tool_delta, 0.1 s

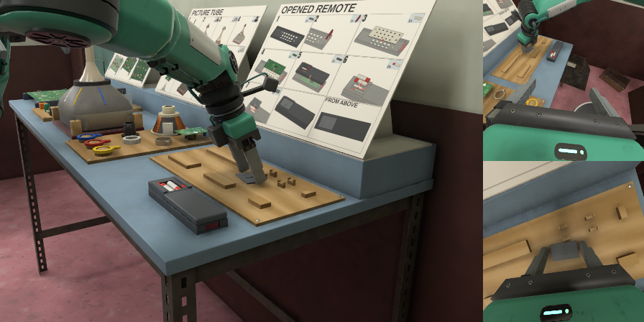R 19 271 799, 33 93 13, 40 -1 -92, 66. L -401 50 881, 59 58 -57, -71 4 -70, 110. Camera 292, 0 30 95, 100 0 0

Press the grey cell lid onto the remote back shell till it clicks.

R501500499500500500485 L500500500500500500500
